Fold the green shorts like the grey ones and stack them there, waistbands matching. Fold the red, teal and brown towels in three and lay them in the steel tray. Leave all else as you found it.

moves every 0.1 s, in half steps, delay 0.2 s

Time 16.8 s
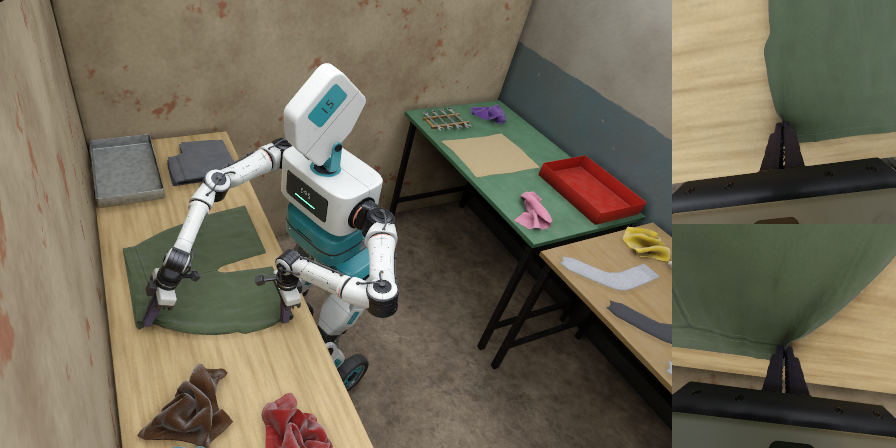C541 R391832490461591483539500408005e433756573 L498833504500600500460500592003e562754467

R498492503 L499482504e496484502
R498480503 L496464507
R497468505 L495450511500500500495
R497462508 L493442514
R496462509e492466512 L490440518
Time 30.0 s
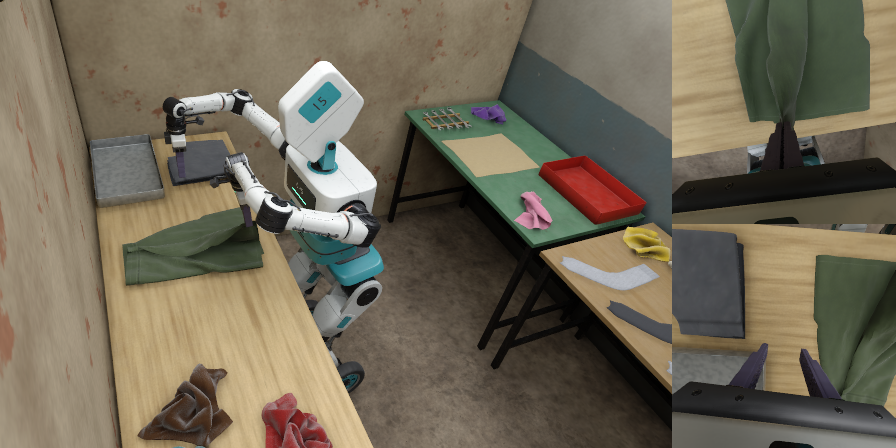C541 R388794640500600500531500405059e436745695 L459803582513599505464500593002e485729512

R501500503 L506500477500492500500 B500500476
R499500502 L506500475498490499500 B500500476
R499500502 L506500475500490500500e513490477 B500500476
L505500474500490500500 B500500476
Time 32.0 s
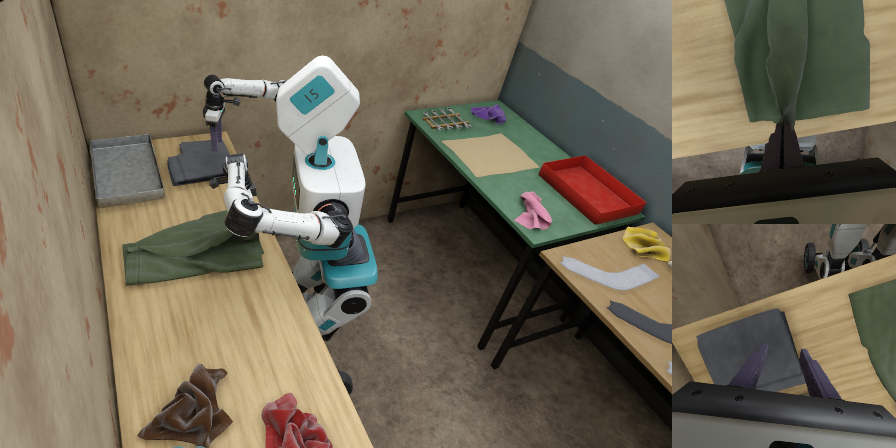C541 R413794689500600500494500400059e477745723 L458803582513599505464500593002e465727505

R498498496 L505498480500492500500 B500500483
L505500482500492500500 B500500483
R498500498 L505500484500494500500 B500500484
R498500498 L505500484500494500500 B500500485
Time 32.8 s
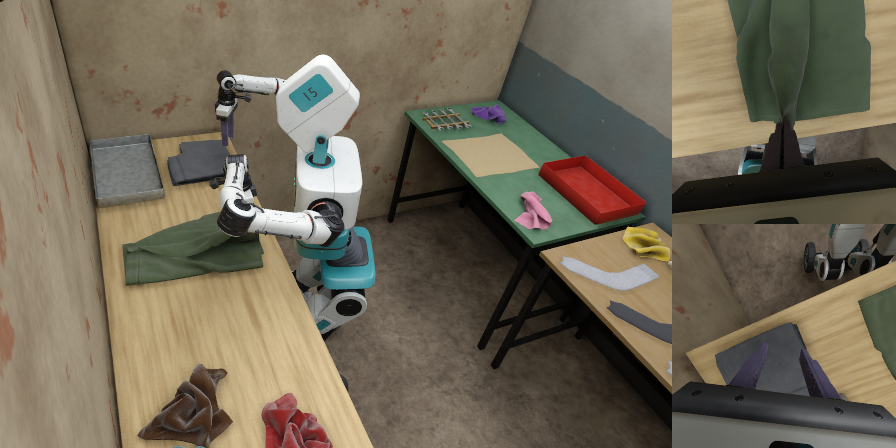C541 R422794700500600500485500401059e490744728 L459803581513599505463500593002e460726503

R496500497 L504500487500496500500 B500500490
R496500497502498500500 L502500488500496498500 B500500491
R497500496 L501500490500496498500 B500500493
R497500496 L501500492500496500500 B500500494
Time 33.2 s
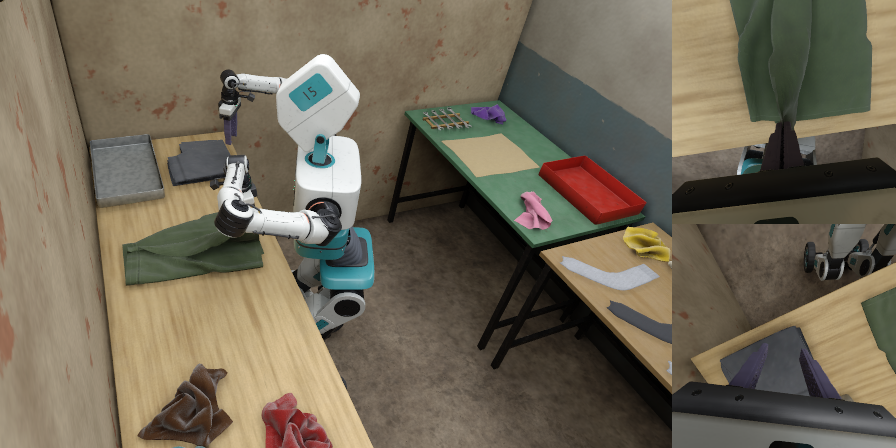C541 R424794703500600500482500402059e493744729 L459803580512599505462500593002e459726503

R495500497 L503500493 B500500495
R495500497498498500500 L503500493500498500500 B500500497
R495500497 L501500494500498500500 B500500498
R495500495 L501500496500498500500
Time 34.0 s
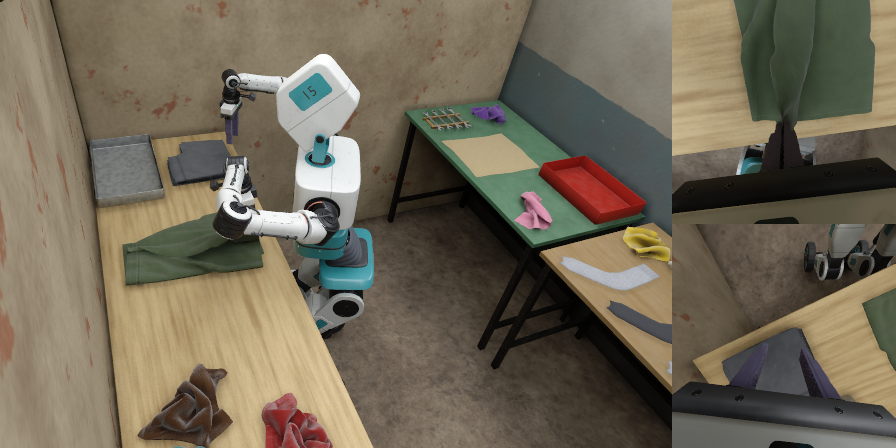C541 R425794704500600500481500402059e494743729 L459803579513599506461500592002e458727501

L500500500
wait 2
L497498507
L495496517
L492494528498500502500
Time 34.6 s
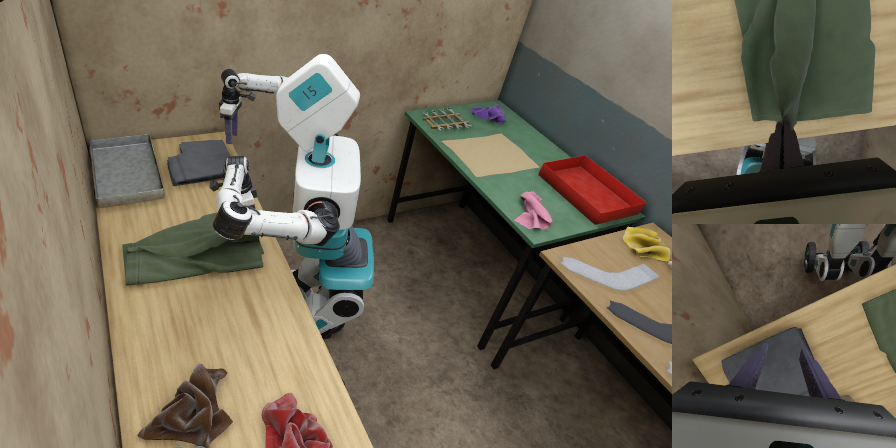C541 R425794703500600500482500402059e494742728 L459802579513599506461500592002e458727501

L490494536
L487492545499500504500
L486494549
L484496551501500504500
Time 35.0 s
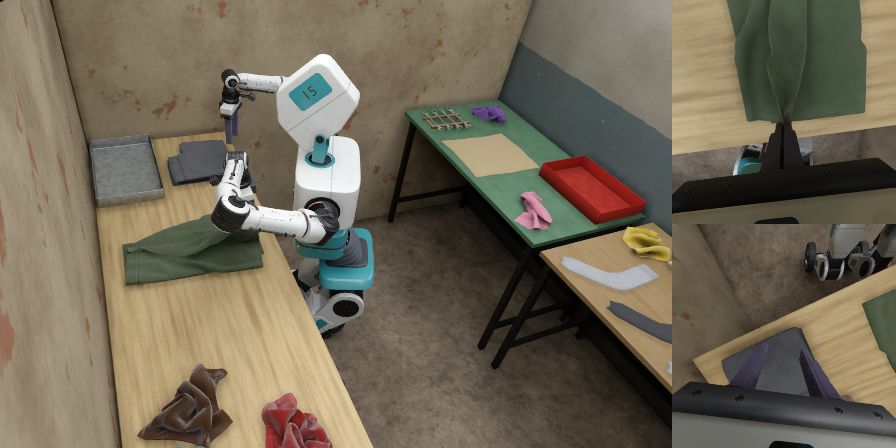C541 R425794703500600500482500402059e494742728 L457801585512599505461500592002e456726507

L484496551499500504500
L484498553499500504500
L484500553499500506500e493490556
L484502551e497490553
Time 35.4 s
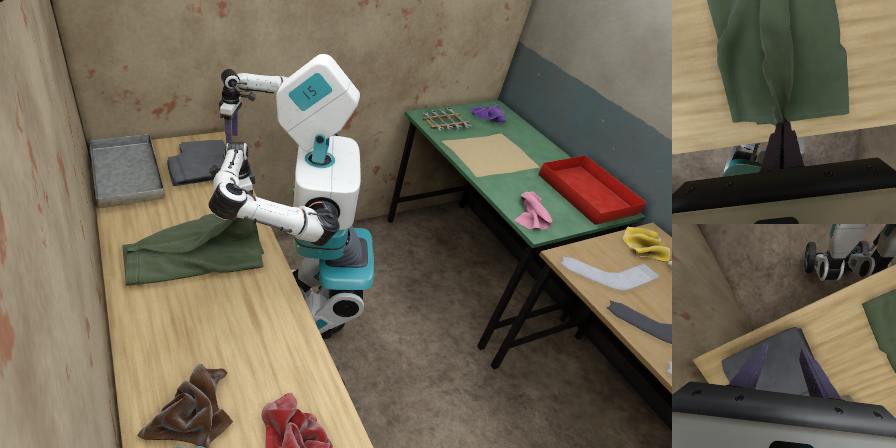C541 R425794703500600500482500402059e494742728 L454800596509600503461501592002e452724519

L484504551499500504500
L486512549499500506500
L485520547499500506500
L487526545499500506500
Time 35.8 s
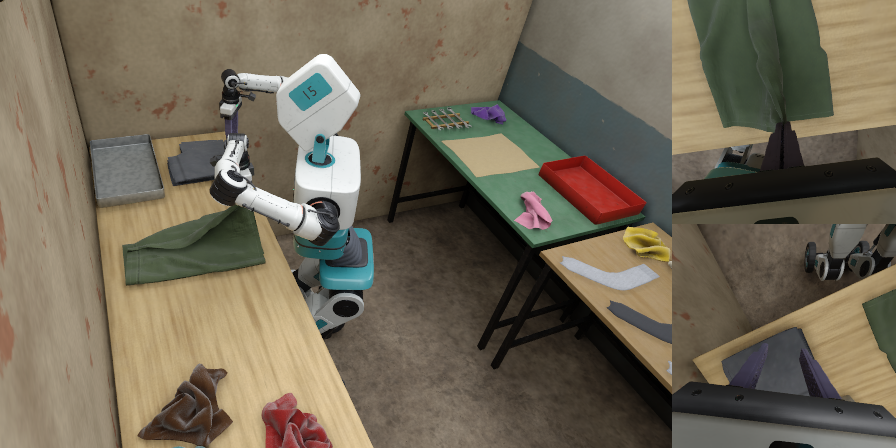C541 R425794703500600500482500402059e494742728 L451801607506600502461501592002e451723532

L489532542
L490536540501500504500
L490538538501500504500
L490538538499500504500
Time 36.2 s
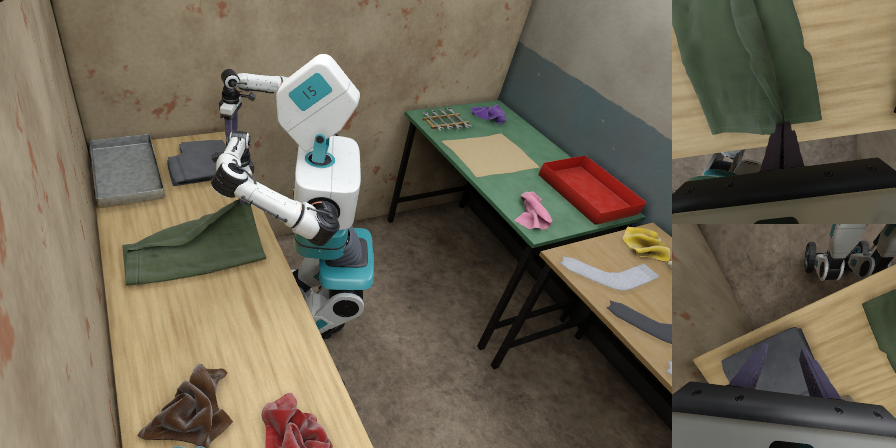C541 R425794703500600500482500402059e494742728 L448806617502600500461501592002e450725543

L492538536
L491540534
L491542532500500500500
L494540525498500500500e502524536
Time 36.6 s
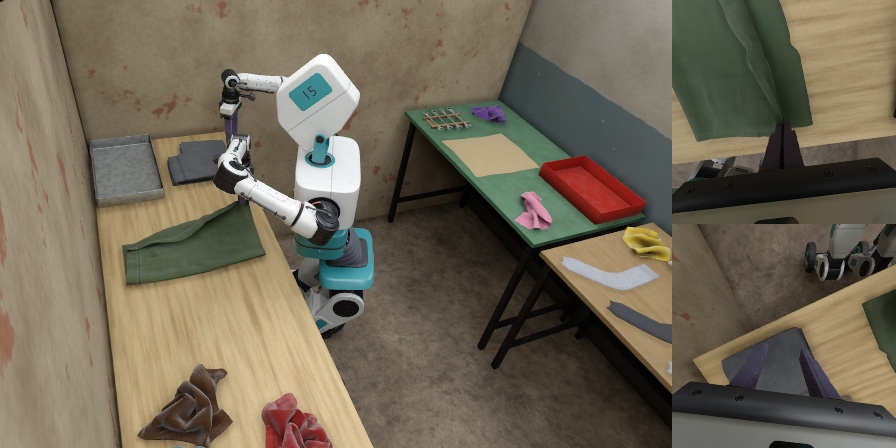C541 R425794704500600500482500402059e494742728 L446815626500600499461501592002e449731553

L495536519498500498500e503518532
L496526513498500498500
L499518508
L501510504
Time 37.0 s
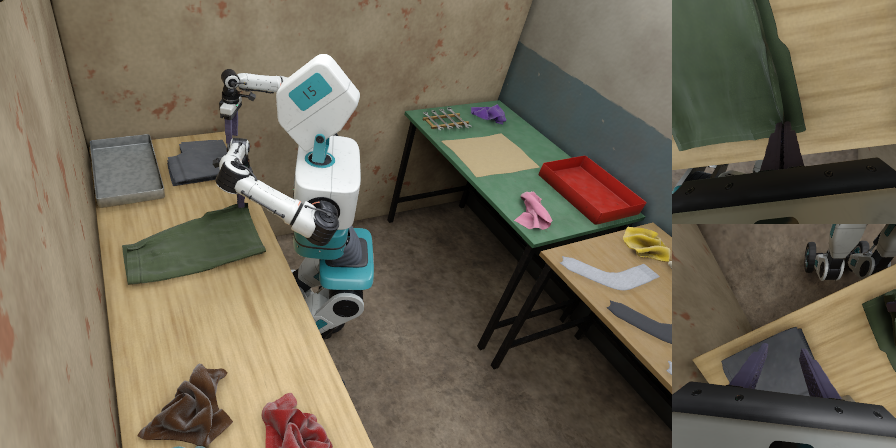C541 R425794703500600500482500402059e494742728 L444823631501600498461502592002e449736561

hold
hold
hold
L498502502
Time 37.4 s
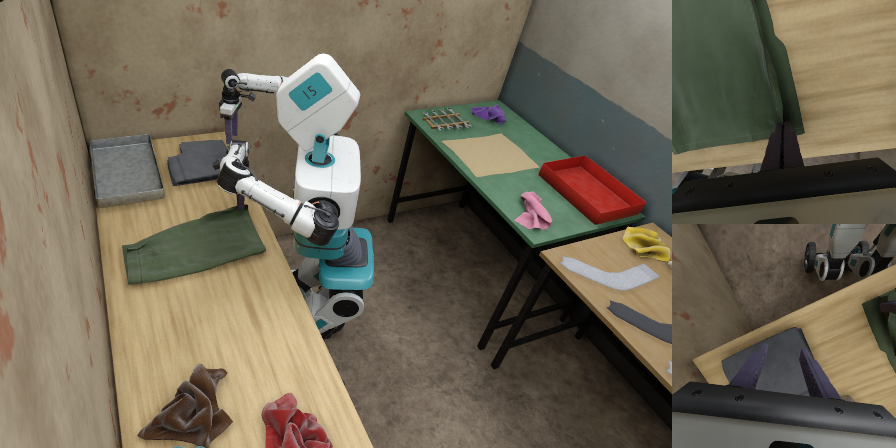C541 R425794703500600500482500402059e494742728 L444826632501600497461503592002e449738563

L499506504
L499510506
L499512508
L497514509
L497514509e497522507
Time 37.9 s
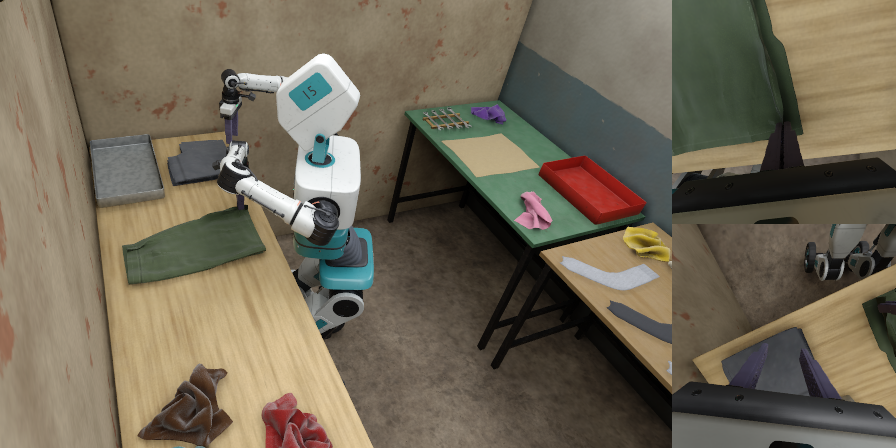C541 R425794703500600500482500402059e494742728 L443828633501600497461503592002e449739563

L497512507e496522501
L499508504e496518503
L500504502e496514501
Le498506500
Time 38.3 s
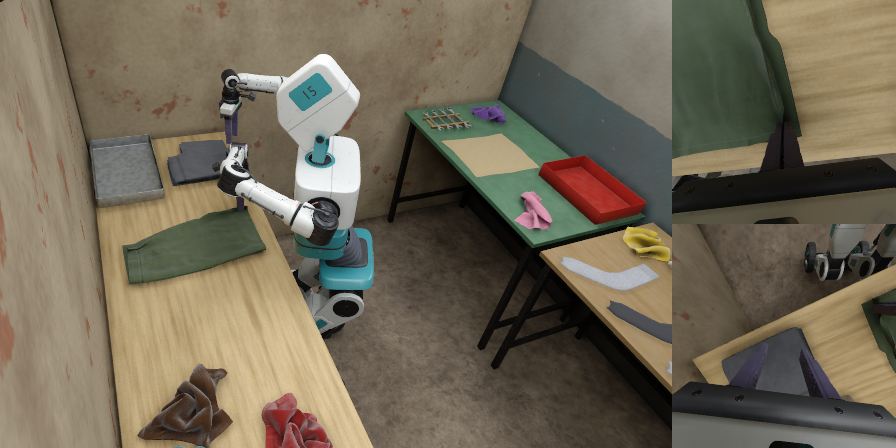C541 R425794703500600500482500402059e494742728 L443831635501600497461503592002e449743565

hold
hold
hold
L498502500500500500517
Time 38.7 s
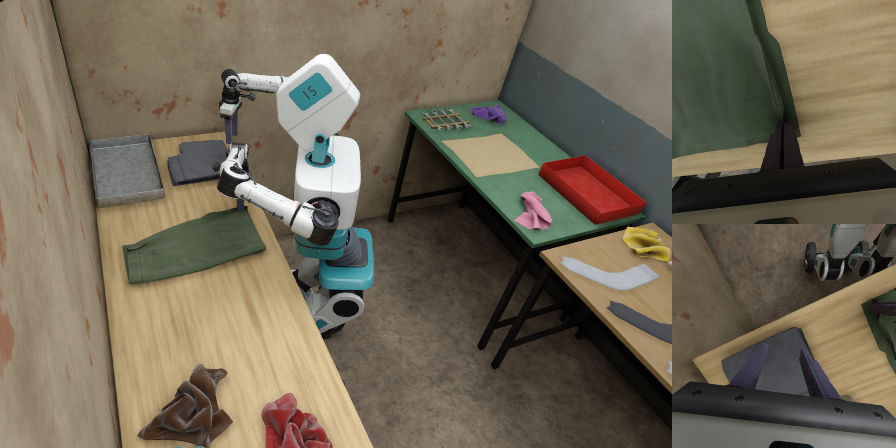C541 R425794703500600500482500402059e494742728 L443831635501600497461503592002e449744565

hold
hold
hold
L500502500
hold
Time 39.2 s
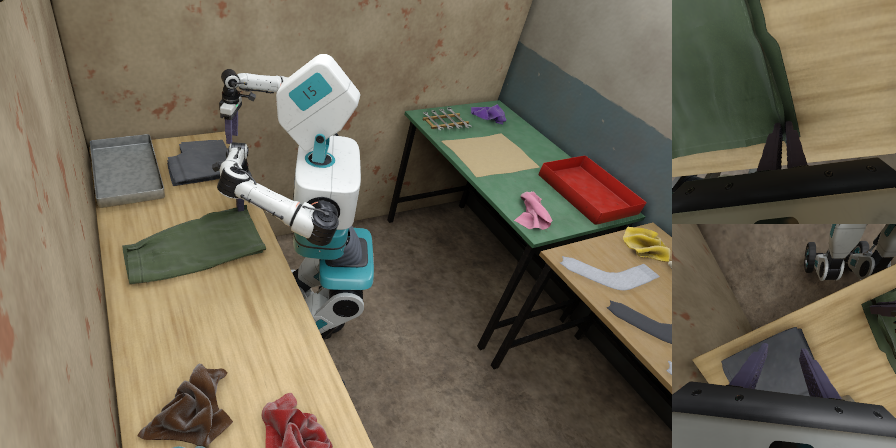C541 R425794703500600500482500402059e494742728 L443831635501600497461503592018e449744565

L500500502500500500515
L497498505502500502500
L497496507502500502513
L495494507504500501500
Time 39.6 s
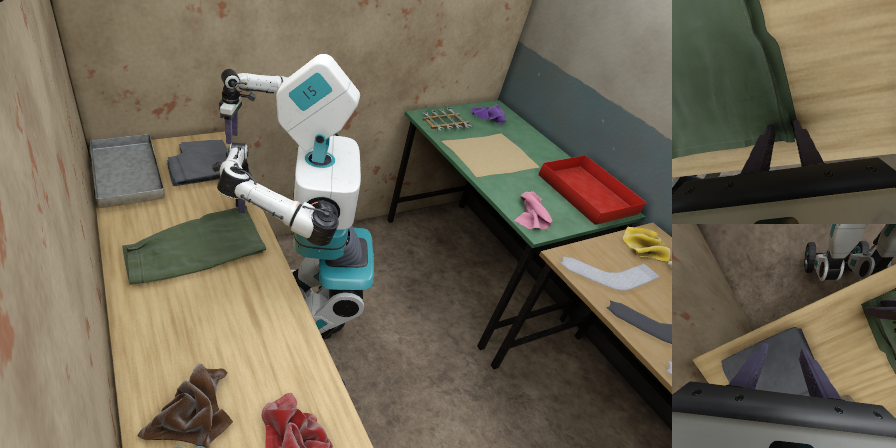C541 R425794703500600500482500402059e494742728 L443831636501600497461503592034e449744565

L497490509504500501500
L499480504
L498468500
L498452498
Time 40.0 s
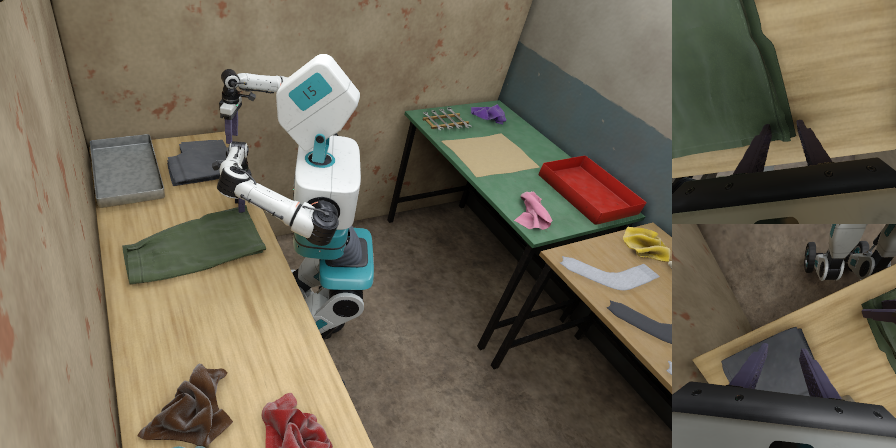C541 R425794703500600500482500402059e494742728 L442829637500600500461500592047e449744565

L499436492500500500504
L500428478e503456471
L499432458500500500506
L500444439
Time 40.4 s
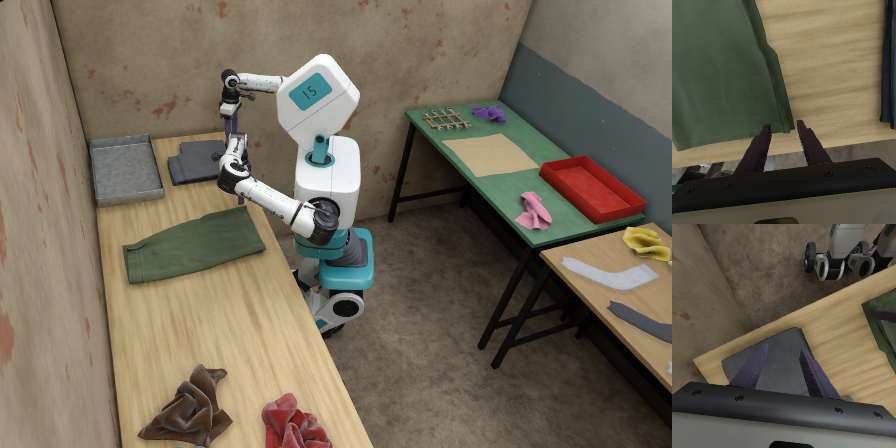C541 R425794704500600500482500402059e494742728 L442817636500600500461500592047e449739563

L502456425
L503466416
L502472415498500498503e501478417
L502476415e507478418
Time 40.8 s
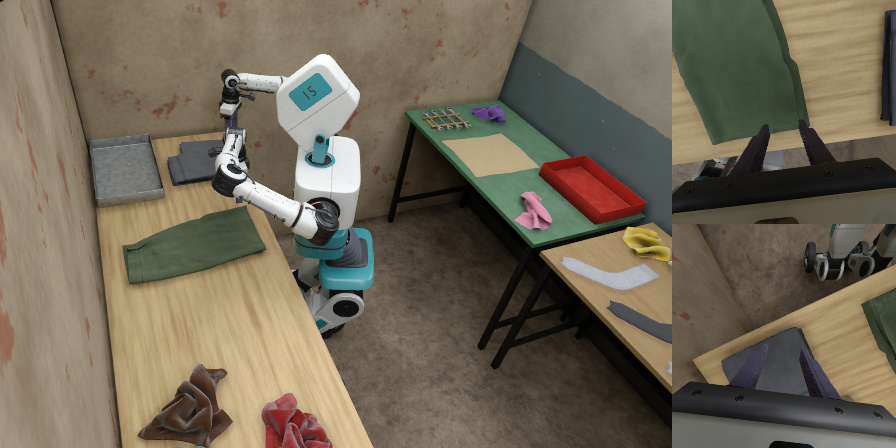C541 R425794703500600500482500402059e494742728 L442806622500600501461499592053e448730549

L502478413e511482417
L502480413
L502482415500500500503
L503484420
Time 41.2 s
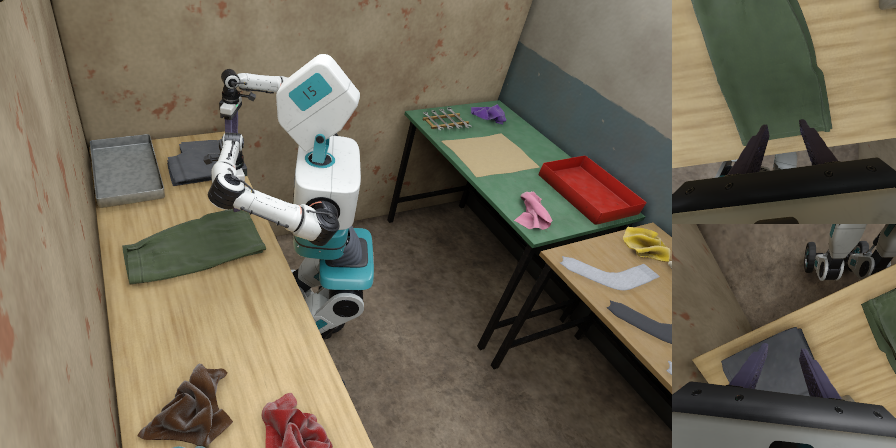C541 R425794703500600500482500402059e494742728 L442800602500600500461500592056e450726530

L501488431
L500492449
L500494465
L501496484
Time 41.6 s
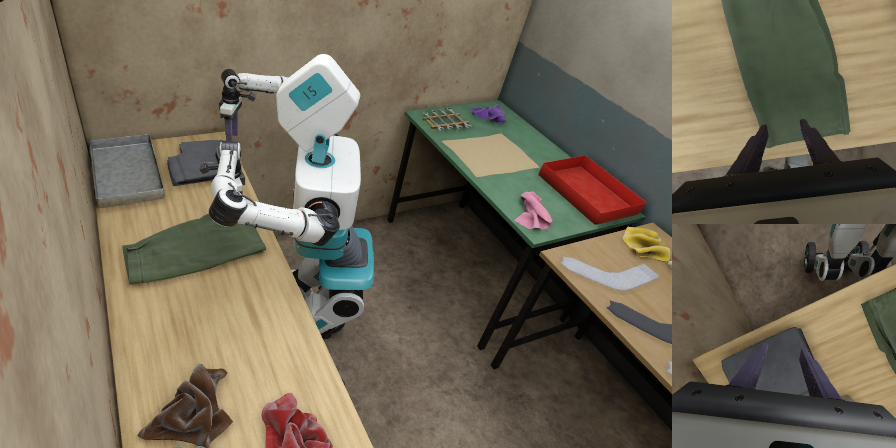C541 R425794703500600500482500402059e494742728 L443797586500600501461499592059e454726512

hold
hold
hold
R500500498 L500500498
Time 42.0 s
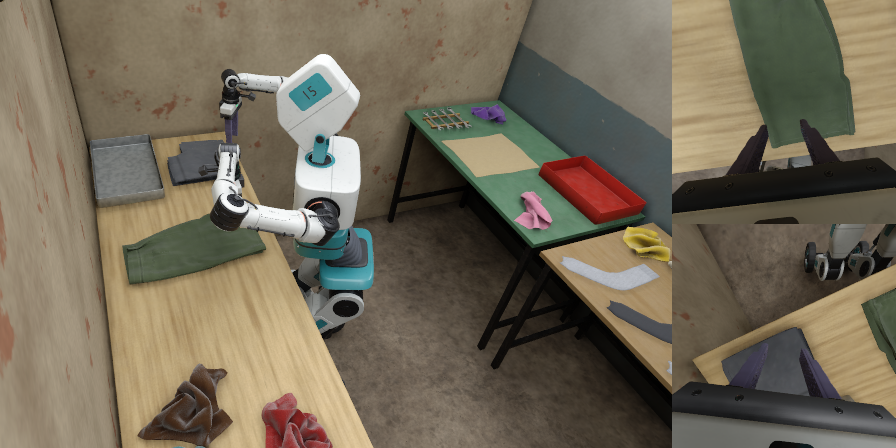C541 R425794703500600500482500402059e494742728 L443796583500600500461499592059e455726508

R498500488500502500500 L497500496500504500500
R496500474500506500503 L495500493500510500500
R491500457500512500500 L494502487500518500500
R489500443500516500504 L491502483500524500503e504504487
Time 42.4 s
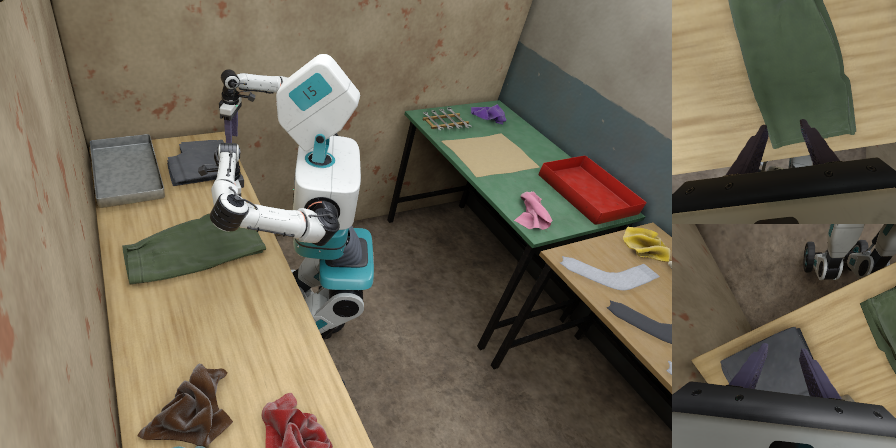C541 R425794702500600500481500402059e494742728 L443796582500600500463500593059e455726508

R487502433500518500500 L491502479500530500500
R486502425500520500500 L488502478500534500504
R485502421500520500500 L488504476500534500500
R485504421500520500500e461478470 L488504476498534500500
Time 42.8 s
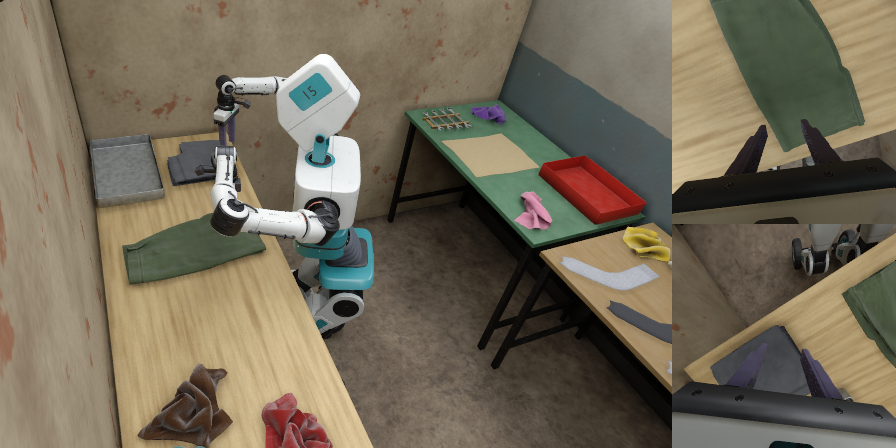C541 R422794689500600500469500405063e488740725 L441797578500600500483500599063e456728505

R485506421498520500500e460478466 L488506476498534500500
R485504421498520500503e460482464 L488508476500534500503
R485506423498522500500e459484462 L488508476500534500500
R485508423500522500505 L488508478500534500500
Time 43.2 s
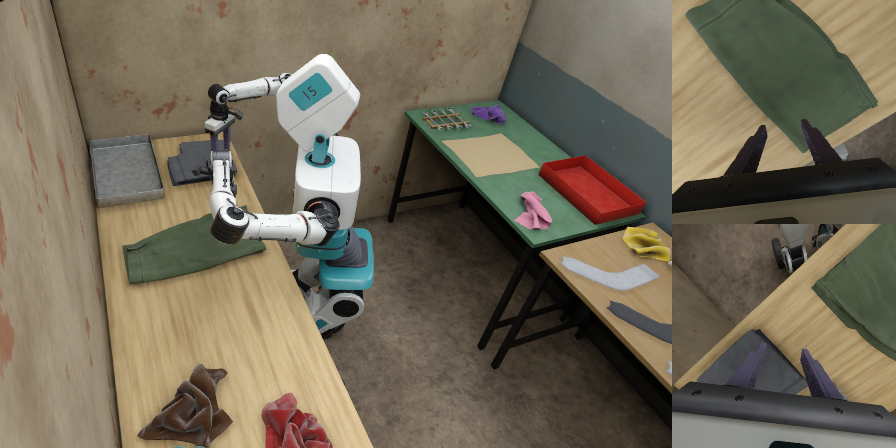C541 R419795671500600500454500411063e479735718 L438798573500600500509500600067e457731501

R485510423500520500500 L489510480500534500500
R483510422498520500500 L488512478500534500500
R485510423498520502500 L486512478500534500500
R486512425498522502500 L489512480500534500503
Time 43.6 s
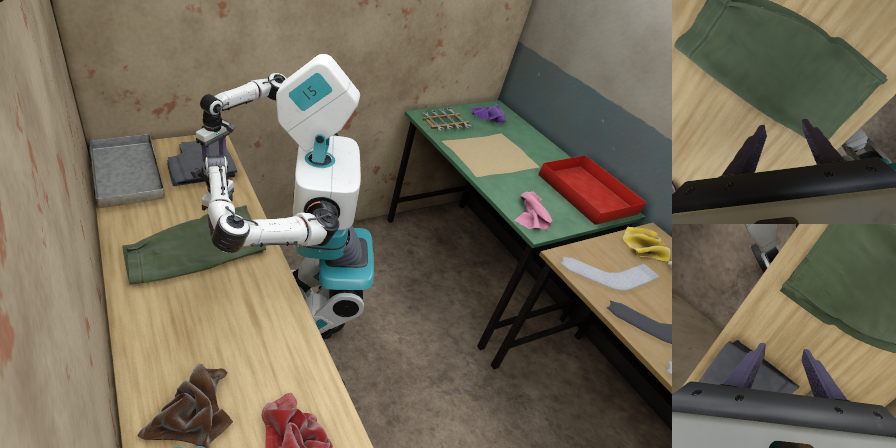C541 R416797654501600500440501420068e469732708 L435800568500600500535500594066e458735496

R486514425500522500500e465490445 L489514482498534500500
R486516425500522500500e466490441 L487516482498534502500
R486518427500522500500 L487520484500534500500
R484520430498522500503 L488522486500534500500e503508493
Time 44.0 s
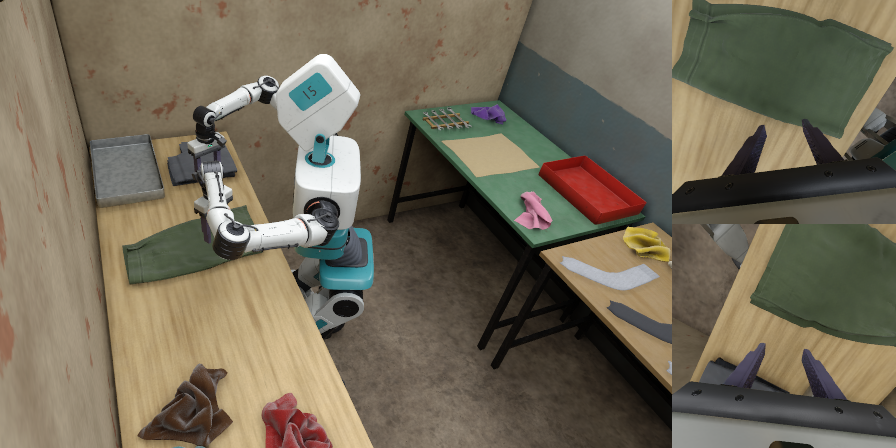C541 R412800637500600501428501431068e460730697 L433803563500600500559500581066e459738493

R485526432498522502500 L486526490500534500500e501512494
R487532433498522502500 L487530492500534500500e499518494
R487546435500522500500 L487542492500532500500
R486558439500520500500 L487550492500532502500
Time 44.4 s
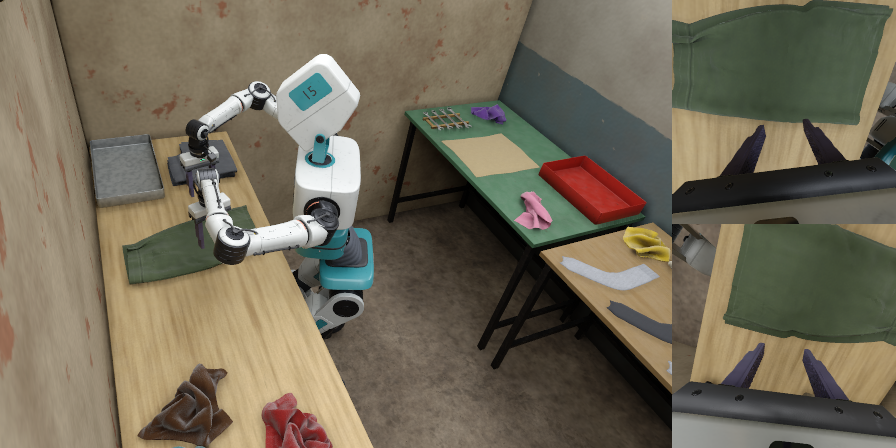C541 R410804623500600500418500443071e453730684 L430807561500600500576500565069e459741491

R490564451500518500500 L489552494500528502500
R492560465498514502500 L493548497500520500500
R494548479498510502500 L496538499500512500500
R498534488 L498526500500508500500
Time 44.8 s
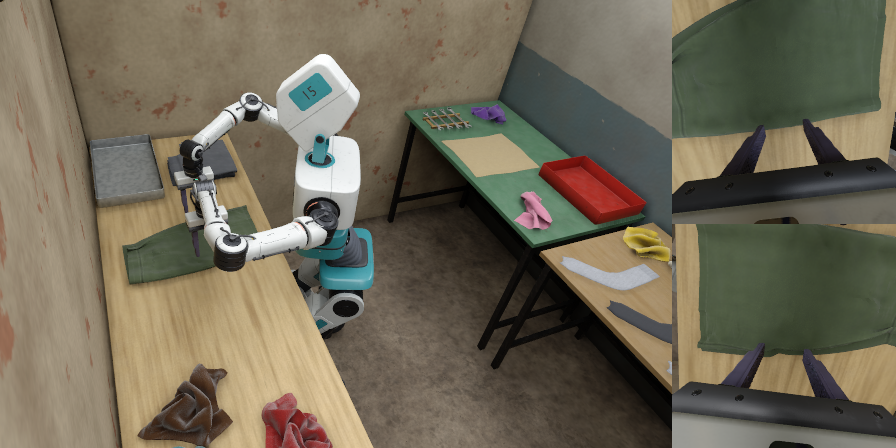C541 R407816610501600501410501456071e448736671 L427818559500600500589500545069e458747491

R499518494 L500512500
L500504500
L500500500
R500498500500502500500
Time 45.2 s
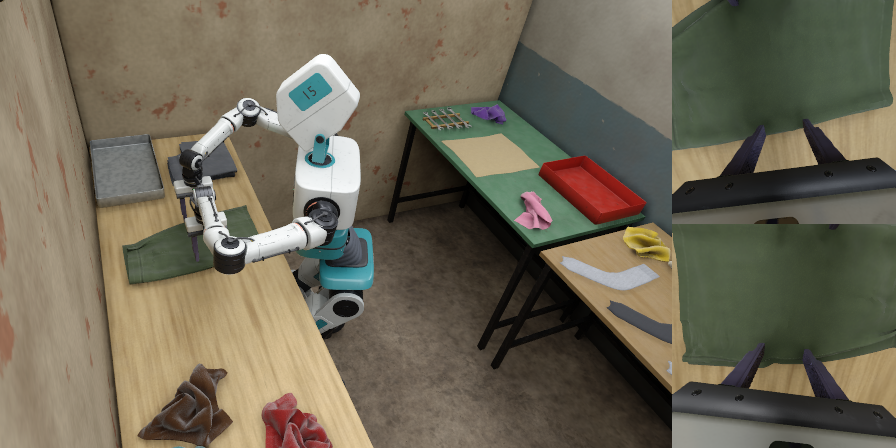C541 R406824607500600500408500460071e446740668 L427824559500600500592500539069e458750491

hold
hold
R500504500 L500502500
R500508500 L498506498
R498512500 L498514498
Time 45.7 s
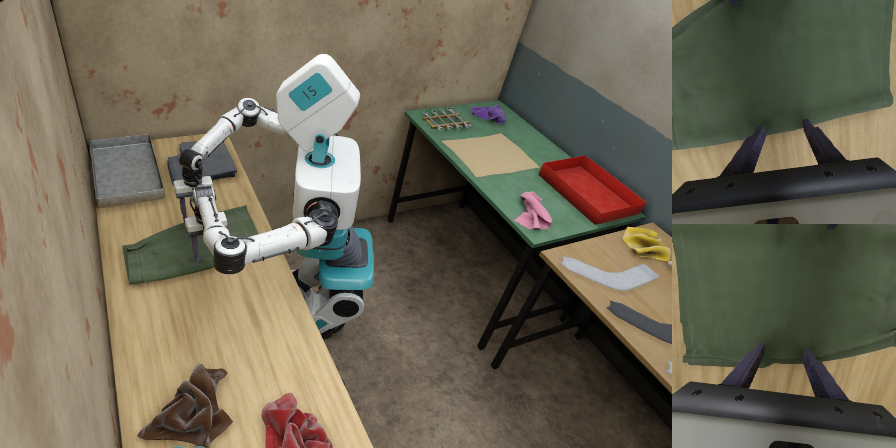C541 R406824607500600500408500461071e446740668 L427824559500600500592500539069e458750491

R498516500 L500518500
R498520500 L500520500
R498522500 L500520498
R498520500 L498520498
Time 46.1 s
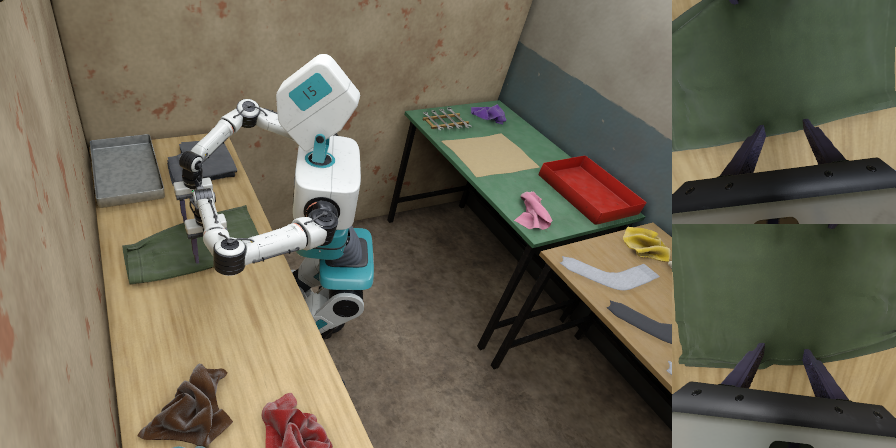C541 R406826607500600500408500461071e446741668 L427826559500600500592500539069e458752491

R498518500 L498518498
R498516500 L500516500
R500514502 L500512500e500498500
R500510502500500500497 L498510500
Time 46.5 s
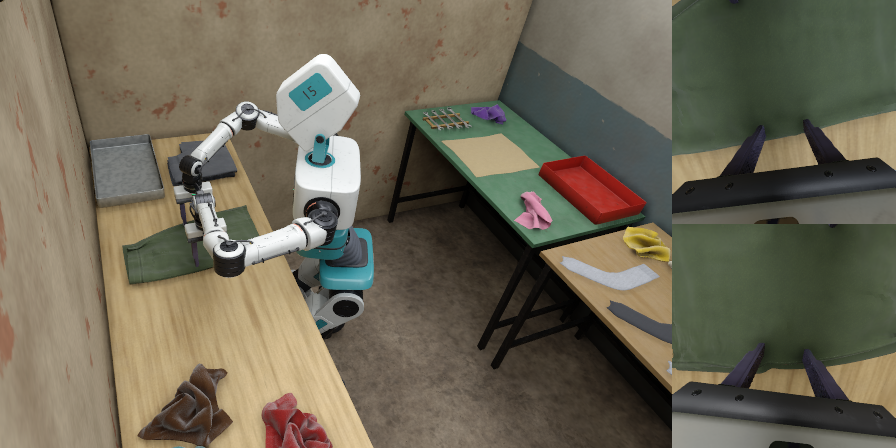C541 R406831607500600500408500461071e445744667 L426831558500600500592500539069e457754491

R498506500 L498506498
L500504498
R500504502500500500509 L500504500
R500504502
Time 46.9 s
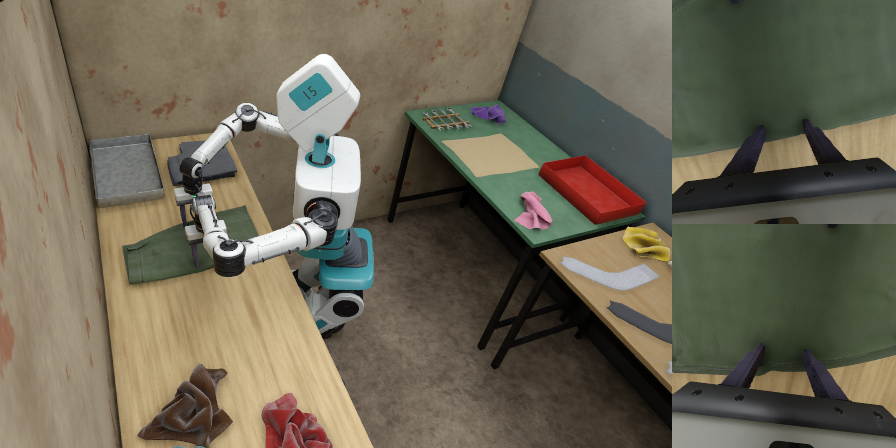C541 R405832607500600500408500461071e445745667 L426833558500600500592500539069e457754491

hold
hold
hold
hold
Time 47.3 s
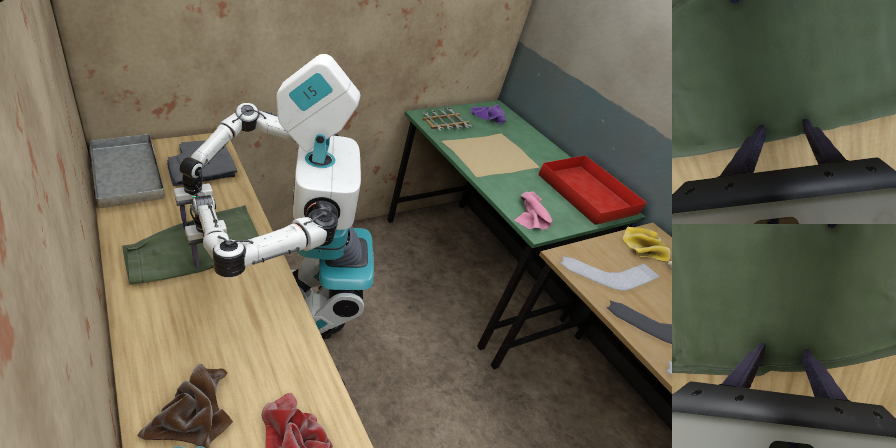C541 R405832607500600500408500461070e445745667 L426833558500600500592500539069e457754491

R500504500500500500492 L500504498500500500493
hold
L500502500500500500493
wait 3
R500504502500500500493 L500504500500500500492
Re499494496
